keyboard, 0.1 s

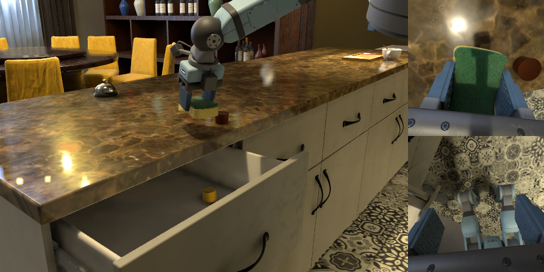R 509 42 1057, 0 100 0, 100 0 7, 94. L -21 212 902, -18 94 29, 86 0 51, 52. Camera 284, 0 32 95, 100 1 0

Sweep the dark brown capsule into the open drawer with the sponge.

L> x2
